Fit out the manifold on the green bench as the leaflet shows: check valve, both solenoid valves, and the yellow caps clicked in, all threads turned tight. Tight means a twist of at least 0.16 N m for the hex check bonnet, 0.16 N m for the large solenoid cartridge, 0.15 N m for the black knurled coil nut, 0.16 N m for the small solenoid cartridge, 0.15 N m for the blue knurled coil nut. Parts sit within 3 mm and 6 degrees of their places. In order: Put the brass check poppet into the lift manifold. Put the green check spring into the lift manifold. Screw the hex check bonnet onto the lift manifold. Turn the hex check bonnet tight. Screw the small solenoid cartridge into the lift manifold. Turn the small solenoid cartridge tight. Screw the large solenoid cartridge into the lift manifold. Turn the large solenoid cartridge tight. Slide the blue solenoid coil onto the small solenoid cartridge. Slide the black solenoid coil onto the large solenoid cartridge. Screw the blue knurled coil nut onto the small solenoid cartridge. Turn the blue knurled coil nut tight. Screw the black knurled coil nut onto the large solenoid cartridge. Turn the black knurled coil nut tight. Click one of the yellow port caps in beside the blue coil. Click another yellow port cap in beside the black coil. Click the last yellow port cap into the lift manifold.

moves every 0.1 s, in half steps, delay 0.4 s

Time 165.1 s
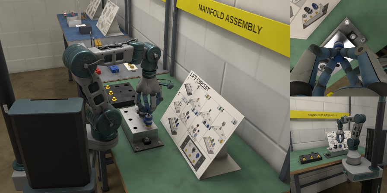C530 R511660509500600500406500467018t500482657i518500657m500519657r481500657e450588470

R502522499t500521488i468500480m501468480r529500482
R500518500t500519489i472500482m501471482r526500484
R500512500t500515493i477500487m501477487r520500489
Rm501477487
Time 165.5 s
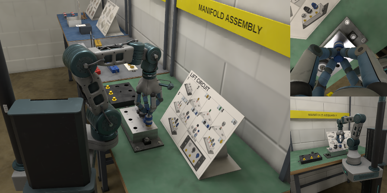C530 R511661509500600500406500467018t500482657i518500657m500518657r481500657e450588470

Rt500516492i476500486m501475486r522500488
Rt500518490i473500483m501472483r525500485
Rt500520489i470500481m501469481r528500483
R501502502502526499500t500521487i469500479m501468479r529500481
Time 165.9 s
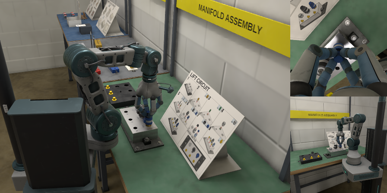C530 R511664509500600500406500467017t500482657i518500657m500518657r482500656e451588471

R501502502500574500500t500521488m501468479
R501502502500610500500m501468479
R500502500500624500500
R500500500500624500500
R501500502500624500500e488504520
R499500503500624500500
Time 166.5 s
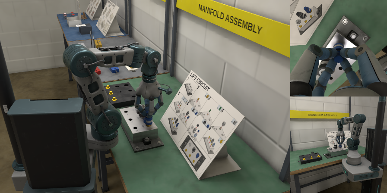C530 R511664509500600500401500489017t500483657i518500657m500518657r482500656e450588472

R498500501500624500500
R499500503500624500500
R501500502498624501500
R501500502498624501500
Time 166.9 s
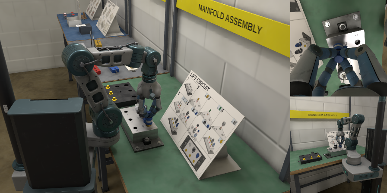C530 R511664509500600500429500571017t500483657i518500657m500518657r482500656e447589476

R501500502500624500500
R499500503500624500500
R501500502500624500500
R501500502500624500500
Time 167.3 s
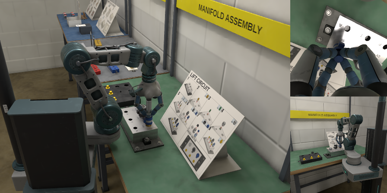C530 R511664509500600500511500599017t500483657i518500657m500518657r482500656e444590483

R501500502500622500500e492500539
R501500502500622500500
R501500502500624500500
R501500502500624500500
